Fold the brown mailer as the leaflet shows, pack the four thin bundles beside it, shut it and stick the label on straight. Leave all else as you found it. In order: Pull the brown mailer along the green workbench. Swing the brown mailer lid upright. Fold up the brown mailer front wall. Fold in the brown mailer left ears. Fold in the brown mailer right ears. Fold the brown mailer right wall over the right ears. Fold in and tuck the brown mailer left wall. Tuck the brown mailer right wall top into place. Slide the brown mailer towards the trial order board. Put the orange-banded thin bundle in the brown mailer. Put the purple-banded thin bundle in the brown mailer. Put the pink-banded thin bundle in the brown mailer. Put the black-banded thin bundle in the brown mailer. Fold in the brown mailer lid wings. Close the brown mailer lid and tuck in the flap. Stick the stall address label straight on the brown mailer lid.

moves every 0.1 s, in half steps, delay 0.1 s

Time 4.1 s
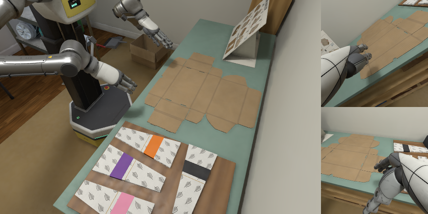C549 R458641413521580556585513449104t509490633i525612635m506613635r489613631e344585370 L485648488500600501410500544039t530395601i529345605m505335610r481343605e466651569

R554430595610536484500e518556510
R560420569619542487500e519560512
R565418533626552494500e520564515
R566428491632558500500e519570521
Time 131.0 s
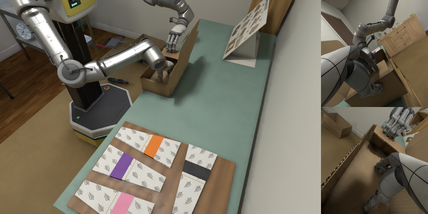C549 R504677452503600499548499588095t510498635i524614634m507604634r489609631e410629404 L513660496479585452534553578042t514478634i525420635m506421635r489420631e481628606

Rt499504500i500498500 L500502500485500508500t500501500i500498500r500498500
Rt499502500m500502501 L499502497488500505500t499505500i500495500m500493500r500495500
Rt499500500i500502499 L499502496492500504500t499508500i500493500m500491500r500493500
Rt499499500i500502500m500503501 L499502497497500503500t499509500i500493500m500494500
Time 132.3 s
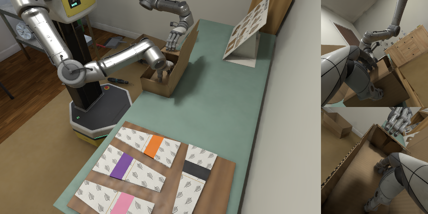C549 R504677452503600499548500588096t510498635i525614634m507604634r489609631e410629404 L513660496473575440530566569062t512488634i525410635m506410635r489410631e477634604

hold
L499500497
hold
L499500497i500501500r500501500
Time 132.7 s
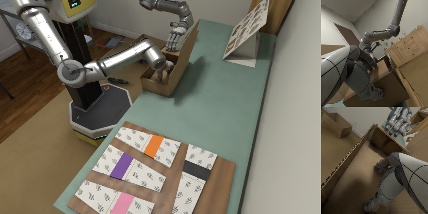C549 R504677452503600499548499588096t510497634i525614634m507604634r489609631e410629404 L513660496473576440530566569062t512488634i525410635m506411636r489410631e477634604

L498502493510500495500t500498500m500501499
L497506489523500488500t500499500m500502499
L497510489530500486500t500497500i500502500r500504500
L497512491527500488500t500492500i500504500m500503500r500506500e529466503
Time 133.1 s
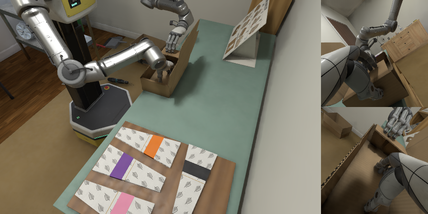C549 R504677452503600499548499588096t510497634i525614634m507604634r489609631e410629404 L513661495478583449533556576060t512488634i525411635m506412635r489411631e479631604

L497512495524500489500t500493500e525470500
L499512497522500490500t500493500i500504500m500503500r500504500
L497512497519500491500t500495500i500505500m500505500r500504500
L499512497517500493500t500496499m500505499r500504500
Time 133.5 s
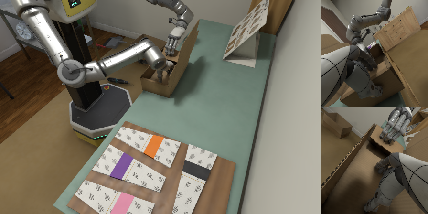C549 R504677452503600499548499588096t510497634i525614634m507604634r489609631e410628404 L513664495485592465537539585051t513481634i525415635m506414635r489417631e484625605

L499508497510500495500t499496499i500505499m500505499r500504500
Lt499495499i500505499m500505499r500504500
L499502497t499496500
Lt499495500m500503500
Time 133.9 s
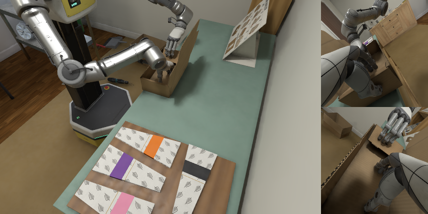C549 R504677452503600499548499588096t510497634i525614634m507604634r489609631e410628404 L513665495488595470538532587045t514479634i525419635m506418635r489422631e486623604

Lt499495499i500503500
Lt499494499r500502500
L499502497502500501500t499494499i500503500m500503500
L499504497507500498500t499495500
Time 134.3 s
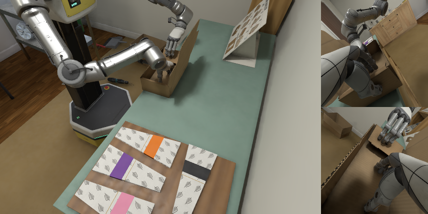C549 R504677452503600499548499588096t510497634i525614634m507604634r489609631e410629404 L513666495488595470538532587043t514478634i525420635m506419635r489423631e486623604

L499510496514500494500t498495500i500503500
L497512495519500493500t498495500i500504500m500503500
L499510497517500493500t498495499m500503500r500501500
L500508500515500492500t498495499i500504500m500503500r500502500
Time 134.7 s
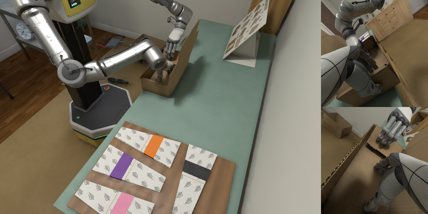C549 R504677452503600499548499588096t510497634i525614634m507604634r489609631e410629404 L513667495491598481539521590037t514476634i525422635m506422635r489424631e488622602

L500506500514500494500t498495499i500504500m500503500r500501500
L500506500514500494500t497496500
L500506500514500494500t497496500i500503500m500503500r500501500
L501504498514500494500t496497500i500503500
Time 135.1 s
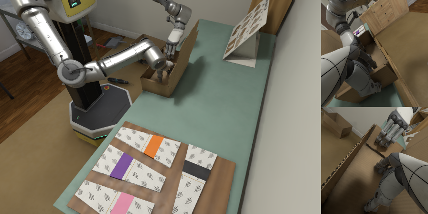C549 R504677452503600499548499588096t510497634i525614634m507604634r489609631e410628404 L513669496496600491540509591030t515472634i525426635m506425635r489425631e490620600

L500504500515500492500t496496499i500504500m500503500
L500504500515500492500t496496499m500503500
L500504500513500493500t500496499i499504499
L500502500509500497500t500496499m500502499r499501500
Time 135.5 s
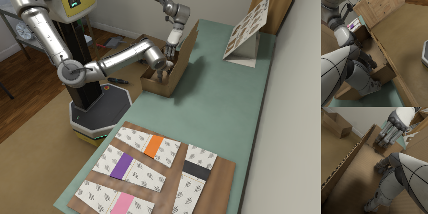C549 R504677452503600499548500588096t510497634i525614634m507604634r489609631e410628404 L514669497501600502540498592024t515468633i525428635m506428635r489426631e493618598

Lt500496499i499504499m500502500
Lt500495499r500501500
Lt500494499i500505499m500503500r500501500
Lt500493498i500505499m500503499r500501500
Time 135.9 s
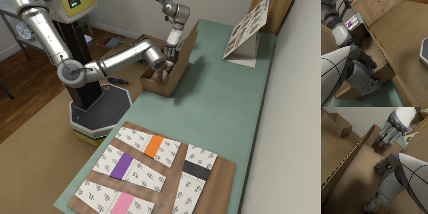C549 R504677452503600499548500588096t510497634i525614634m507604634r489609631e410628404 L514669497502600505540495592021t516466633i524430635m506429635r489427631e494617597

Lt500492498i500506499m500504499r500501500
Lt500491498i499506499r500502500
Lt500491497i499507498m500504499
Lt500489497i499507498m500504499r500502500
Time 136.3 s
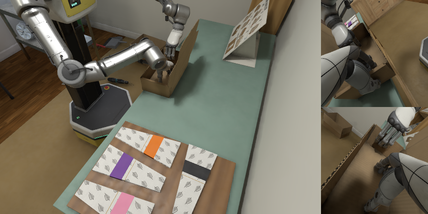C549 R504677452503600499548499588096t510497634i525614634m507604634r489609631e410629404 L514670497502600505540495592017t516464633i525432635m507431635r489429631e493617597

Lt500488497i499508498m500504499r500502499
Lt500487496
L499500497497500501500t500486496i499508498m500504499r500502500
L500500500491500503500t500484494i499509497m500505498r500501500
